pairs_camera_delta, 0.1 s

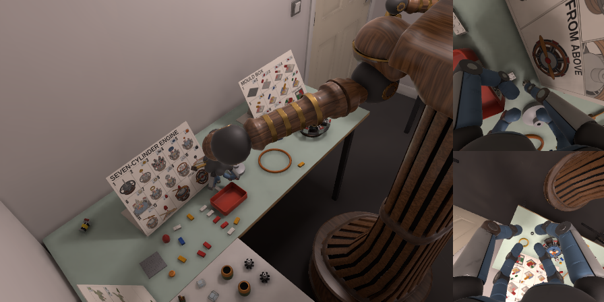R 721 -404 1546, 9 71 70, -90 36 -26, 43, tips 0 -32 179, 32 0 179, 0 31 179, -32 0 179. L -38 123 1511, -1 60 80, -94 -27 20, 15, tips 0 0 179, 34 0 132, 0 -34 132, -35 0 132. Base. Camera 1965, -9 -71 -70

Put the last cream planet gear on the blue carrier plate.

R: position x=+0 y=+0 z=+0 grip=-1 thumb thumb_x=+0 thumb_y=-1 thumb_z=+0 index index_x=+0 index_y=+0 index_z=+0 middle middle_x=+0 middle_y=+0 middle_z=+0 ring ring_x=+0 ring_y=+0 ring_z=+0 | L: position x=+18 y=-7 z=+11 rotation rx=+0.1 ry=+0.4 rz=-0.2 grip=+2 thumb thumb_x=+0 thumb_y=+2 thumb_z=+1 index index_x=+0 index_y=+0 index_z=+0 middle middle_x=+0 middle_y=+0 middle_z=+0 ring ring_x=+0 ring_y=+0 ring_z=+0 | base forward=+0 left=+0 turn_left=+0.0
